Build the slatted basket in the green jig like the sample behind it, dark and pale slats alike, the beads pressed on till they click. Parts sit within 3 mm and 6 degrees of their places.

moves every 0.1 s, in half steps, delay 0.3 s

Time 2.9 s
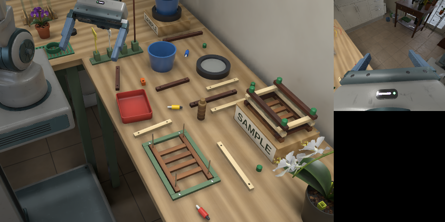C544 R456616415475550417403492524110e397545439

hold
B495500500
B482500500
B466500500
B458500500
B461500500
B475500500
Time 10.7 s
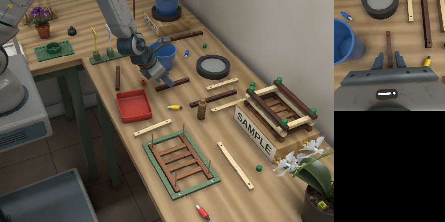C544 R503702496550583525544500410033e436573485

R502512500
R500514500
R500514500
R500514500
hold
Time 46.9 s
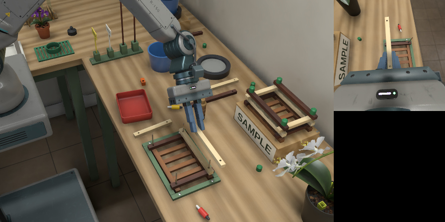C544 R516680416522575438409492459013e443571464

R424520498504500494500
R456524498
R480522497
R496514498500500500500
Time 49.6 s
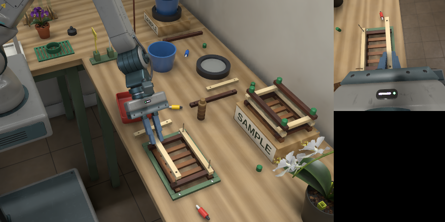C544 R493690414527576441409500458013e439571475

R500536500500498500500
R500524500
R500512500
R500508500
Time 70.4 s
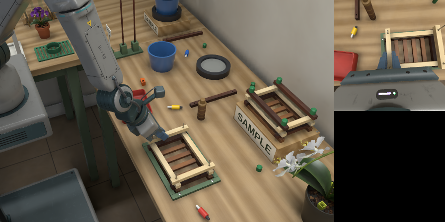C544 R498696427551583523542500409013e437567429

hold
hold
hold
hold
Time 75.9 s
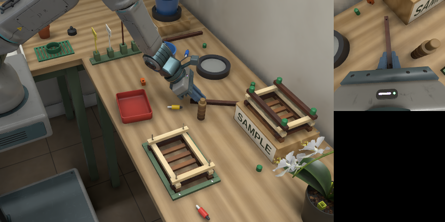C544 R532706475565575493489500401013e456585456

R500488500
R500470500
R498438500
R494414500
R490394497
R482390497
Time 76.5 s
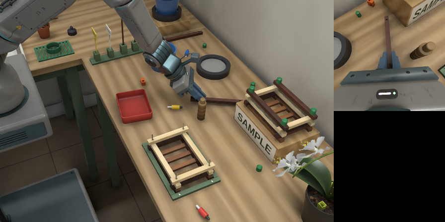C544 R531701475565575493488500401013e453581457

R464394492
R445408487500502500500
R425436476500512500500
R414468464500522502500
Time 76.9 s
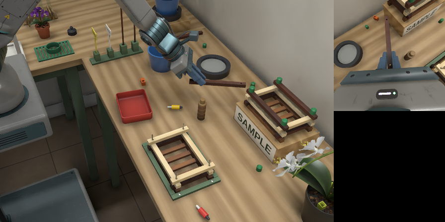C544 R528679474565575493488501401013e438566460

R410492453500532502500
R415500442500538502500
R424502430500542500500
R432504422500542500500
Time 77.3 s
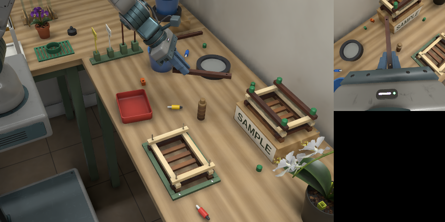C544 R511670468564576485476501403013e423556459

R442504413498542500500
R453502407500542502500
R467502402500540502500
R477502399500540500500
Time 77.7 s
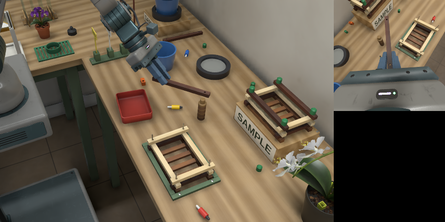C544 R497670453557575467450501414013e417553458

R489504397498540500500
R497508400500542500500
R505524410500540500500
R508540424500536500500
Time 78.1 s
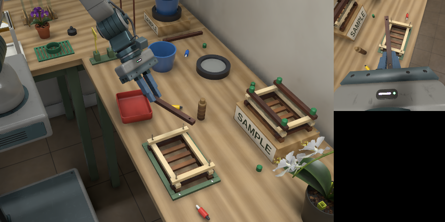C544 R492671433545576453427500431013e417553454

R505550450500528500500
R501548472500522500500
R501538490498514500500
R502528496
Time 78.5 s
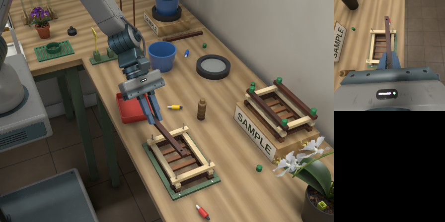C544 R493678417532576443413500452013e428558452

R500518500500502500500
R498512500
hold
hold
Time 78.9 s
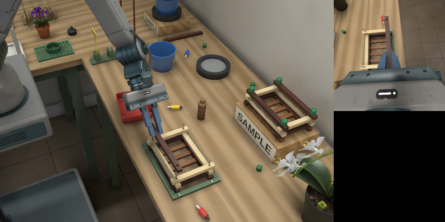C544 R493684416528575440409499457013e434562453

R500500500
hold
hold
R500506498
R500512498500502500500
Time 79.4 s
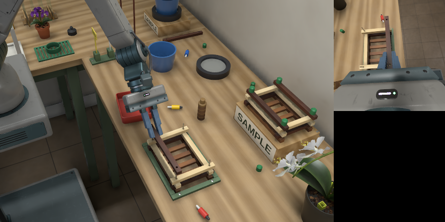C544 R493685416528576441409500458013e435563453

R500514498
R500512500
R500512500
R500512500
R500510500
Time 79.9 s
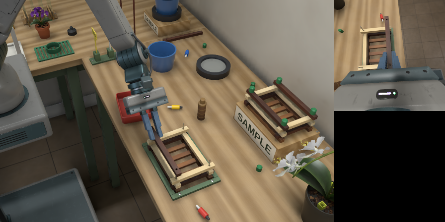C544 R493687415527576440409500458013e437564454

R500508500
hold
hold
hold
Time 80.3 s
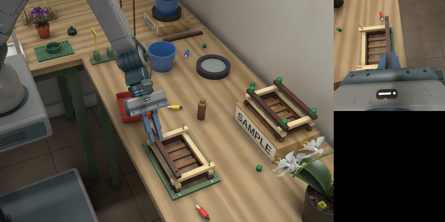C544 R493689416527576440409500458013e438566454

R500510500
R500520500
R502522500e516514495
R502516500
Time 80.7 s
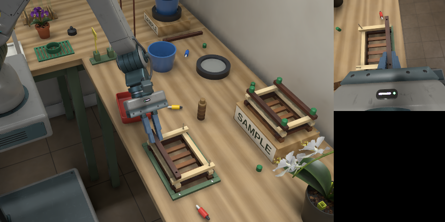C544 R493690416527576440409500458013e439566454

R500510500
R500506500
hold
R500504500502500500520
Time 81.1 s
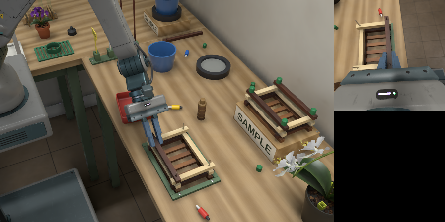C544 R493694415527575440409500459013e442568454

hold
hold
hold
hold
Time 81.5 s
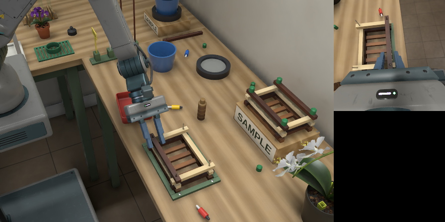C544 R493694415527575440409500459033e442569454

hold
R500484500500500500540
R500466502500500500540
R504448506500498500540
R509444516500496500513
R526456541500488500500
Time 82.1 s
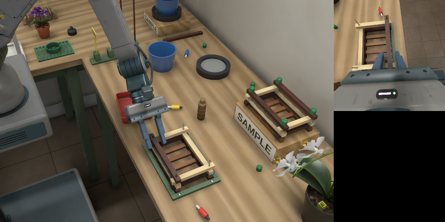C544 R493692415527576440409500459053e440567453

R543474566500480500500
R552490583500470500500
R554496587498464500500
R551498589500458500500
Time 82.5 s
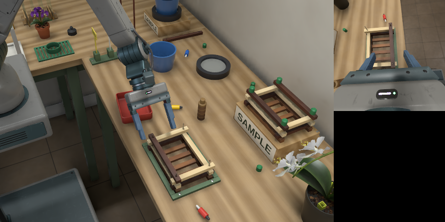C544 R496683421531576442412500453081e434562455

R547500593500458500500
R543500592500458500500
R541500594500458500500
R539500596500458500500
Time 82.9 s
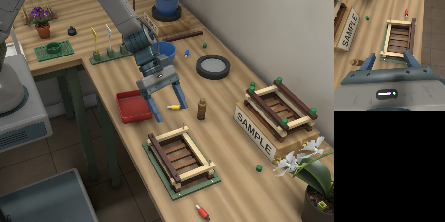C544 R507682439544576452426500432081e434563459

R535500598500458498500
R531500600500458498500
R525500599500458500500
R523498599500460500500
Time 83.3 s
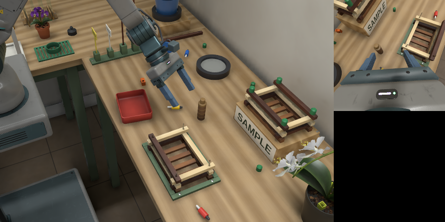C544 R515682458556576466449500414081e435565463

R519500601500458500500
R515500603500458500500e510508507
R513500601500458500500
R509498601500460500500
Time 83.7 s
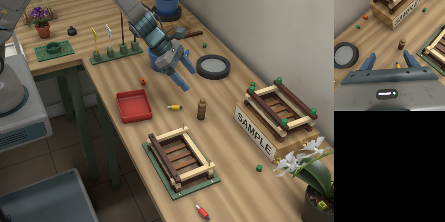C544 R521682478563576484475500403081e436566467

R505500604500458500500
R501500604500458500500
R497502602502458500500
R495502602502458500500
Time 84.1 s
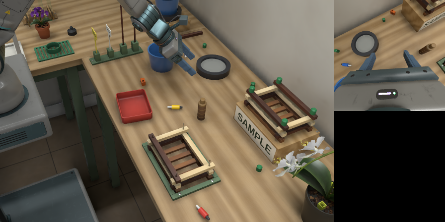C544 R523683498565576502504499400081e438568469

R491504602500458500500
R485506601500458500500
R481508603500458500500
R479510599500460498500
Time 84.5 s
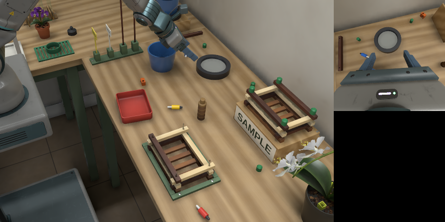C544 R522683519562576522533500406081e441572472

R475514597500460500500
R473516593500460500500
R473518589500462500500
R474524579502470500500
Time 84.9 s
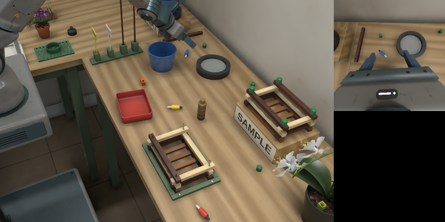C544 R518685540553576538559500419081e445577475

R477528567502480500500
R486524543500488500500
R493518522500494500500
R498512508500496500500
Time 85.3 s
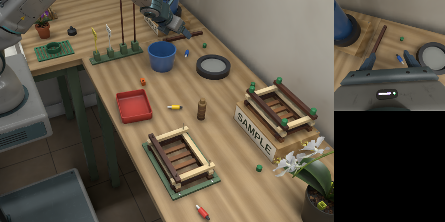C544 R513689557542576550576500435081e449583479

R500508502
hold
hold
hold
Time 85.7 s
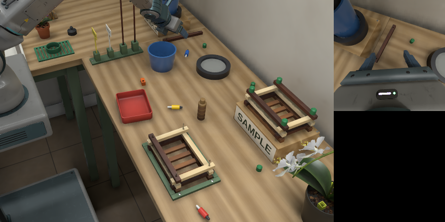C544 R512693561540576552579500439081e450586481

hold
R506502508
R513504519
R524512535
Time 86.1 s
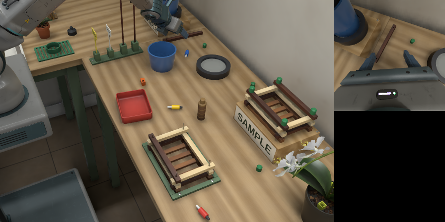C544 R512693561540576552579500439081e450586481

R532520544
R532534542
R526544531
R517544519
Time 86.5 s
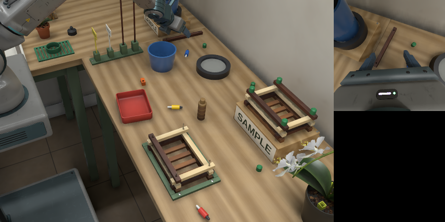C544 R516695567540576552579500439081e450591489

R507536510
R502526504
R502518500
hold
